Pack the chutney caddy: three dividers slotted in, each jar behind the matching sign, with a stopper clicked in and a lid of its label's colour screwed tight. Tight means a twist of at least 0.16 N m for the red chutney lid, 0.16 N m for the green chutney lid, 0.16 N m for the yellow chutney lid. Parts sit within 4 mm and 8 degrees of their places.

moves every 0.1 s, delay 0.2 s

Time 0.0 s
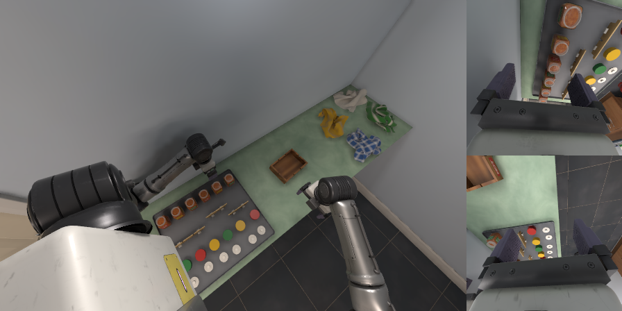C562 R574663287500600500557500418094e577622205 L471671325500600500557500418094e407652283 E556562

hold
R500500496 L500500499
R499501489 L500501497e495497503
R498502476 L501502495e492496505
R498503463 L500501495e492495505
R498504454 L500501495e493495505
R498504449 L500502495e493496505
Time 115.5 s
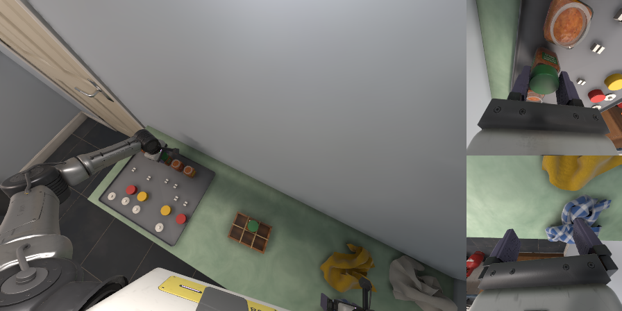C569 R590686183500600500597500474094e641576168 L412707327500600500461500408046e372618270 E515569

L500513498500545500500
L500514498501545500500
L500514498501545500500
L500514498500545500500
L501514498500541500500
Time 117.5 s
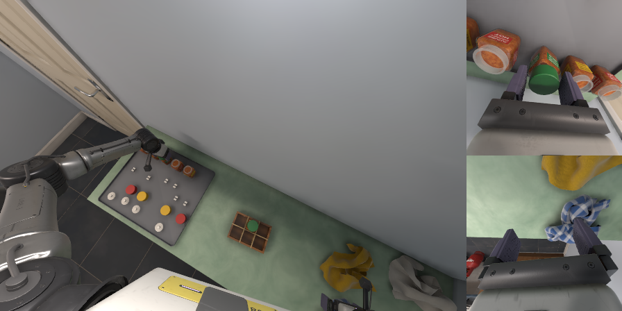C569 R591685183500600500597500474094e641576168 L411707329500600500405500532057e372614275 E515569

L500500500500509500500
hold
hold
hold
L500501499500500500460
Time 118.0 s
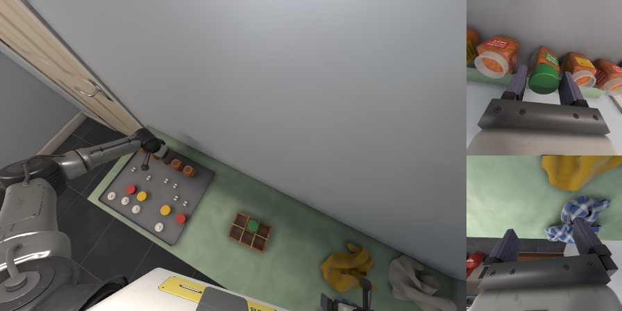C569 R591685183500600500597500474094e641576168 L411707329500600500410500543057e372613275 E515569

L500501500500500500460
L500501500500500500460
L500500500500500500460
L500500500500500500490
L500500500500500500490
L500500500500500500490
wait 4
L500493500
L500483500
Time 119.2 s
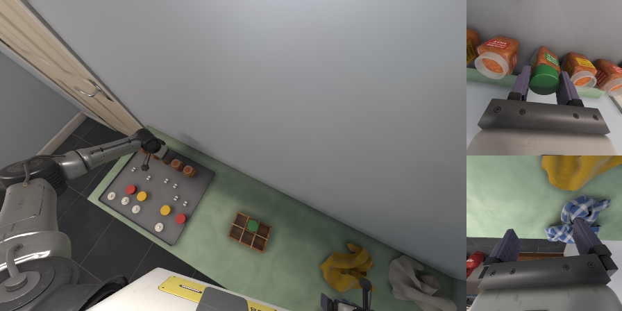C569 R591685183500600500597500474094e641576168 L411707329500600500410500543046e372614275 E515569

L499468501
L500457500
L504455497
L510462492499499499500
L522475481499497499500
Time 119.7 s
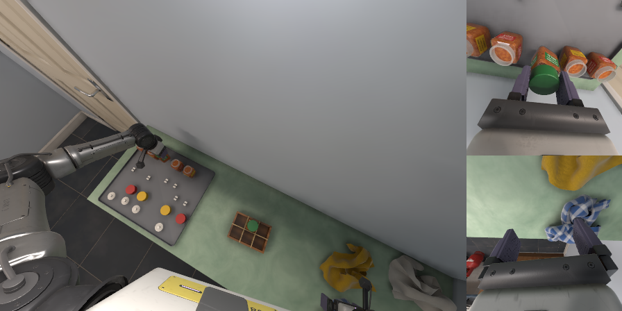C569 R591685183500600500597500474094e641576168 L411695329500600501410499543046e367607274 E515569

L534487470500496500500
L543494461500495500500
L547496458500494500500
L548496457500494500500
L548496457499494500500
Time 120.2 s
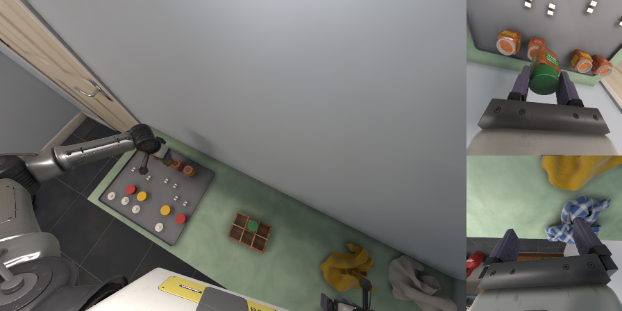C569 R591685183500600500597500474094e641576168 L425682316500600500407500538046e365603272 E515569

L549495457499494499500
L548495457500494500500
L548495457500494500500
L548496457500494500500
L548496456499494500500
